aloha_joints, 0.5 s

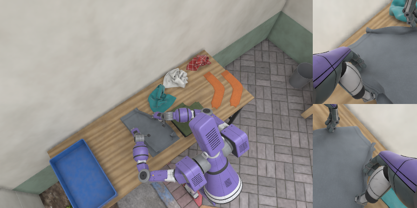R joints 86 9 -73 72 35 -61 41, 602 75 52, 0 1 -100, 92 40 0, 59, tips 15 10 125, 21 84 125, 4 84 126, -13 84 121. L joints 73 52 -56 87 50 -53 27, 595 287 46, -1 0 -100, -99 12 1, 64, tips 15 -8 125, 21 -88 126, 4 -87 126, -12 -86 122. Torso joints 425. Base. Camera -62 449 1983, 37 -21 -90, -58 -82 -5
[1.275, 0.910, -0.979, 1.516, 0.870, -0.918, 0.468, 0.67, 0.015, -0.008, 0.125, 0.021, -0.088, 0.126, 0.004, -0.087, 0.126, -0.012, -0.086, 0.122, 1.507, 0.158, -1.280, 1.259, 0.613, -1.062, 0.720, 0.61, 0.015, 0.010, 0.125, 0.021, 0.084, 0.125, 0.004, 0.084, 0.126, -0.013, 0.084, 0.121, 0.425, 0.000, 0.000, 0.000]

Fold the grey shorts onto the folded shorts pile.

[1.247, 0.890, -0.986, 1.475, 0.848, -0.880, 0.463, 0.62, 0.015, -0.012, 0.125, 0.021, -0.086, 0.126, 0.004, -0.083, 0.126, -0.012, -0.082, 0.122, 1.468, 0.135, -1.291, 1.200, 0.578, -1.005, 0.717, 0.63, 0.015, 0.009, 0.125, 0.021, 0.084, 0.125, 0.004, 0.084, 0.126, -0.013, 0.085, 0.121, 0.425, 0.000, 0.000, 0.000]
